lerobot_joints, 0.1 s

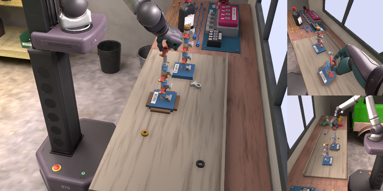R joints 47 33 16 93 37 66 -81, 483 -128 290, -23 30 -93, 80 60 0, 10, tips 15 29 124, 15 63 125, 7 45 63, -10 43 56, -22 41 51. Torso joints 704. Base. Camera 662 -1207 864, -19 78 -59, 97 24 0
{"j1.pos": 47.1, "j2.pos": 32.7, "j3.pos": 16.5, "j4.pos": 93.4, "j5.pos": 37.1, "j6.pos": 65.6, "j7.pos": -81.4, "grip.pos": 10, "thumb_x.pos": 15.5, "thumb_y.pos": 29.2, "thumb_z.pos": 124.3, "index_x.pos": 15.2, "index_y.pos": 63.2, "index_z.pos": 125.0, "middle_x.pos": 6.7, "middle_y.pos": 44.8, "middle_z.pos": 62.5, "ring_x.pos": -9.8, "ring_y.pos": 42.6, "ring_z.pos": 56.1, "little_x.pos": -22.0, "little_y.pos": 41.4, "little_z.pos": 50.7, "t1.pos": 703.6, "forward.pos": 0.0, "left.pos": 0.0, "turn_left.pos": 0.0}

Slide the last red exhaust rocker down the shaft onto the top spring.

{"j1.pos": 47.0, "j2.pos": 34.3, "j3.pos": 16.6, "j4.pos": 93.8, "j5.pos": 36.9, "j6.pos": 64.2, "j7.pos": -82.9, "grip.pos": 0, "thumb_x.pos": 17.1, "thumb_y.pos": 44.9, "thumb_z.pos": 119.9, "index_x.pos": 18.3, "index_y.pos": 48.6, "index_z.pos": 120.0, "middle_x.pos": 6.6, "middle_y.pos": 44.9, "middle_z.pos": 62.5, "ring_x.pos": -9.9, "ring_y.pos": 42.7, "ring_z.pos": 56.0, "little_x.pos": -21.7, "little_y.pos": 41.4, "little_z.pos": 50.6, "t1.pos": 703.6, "forward.pos": 0.0, "left.pos": 0.0, "turn_left.pos": 0.0}
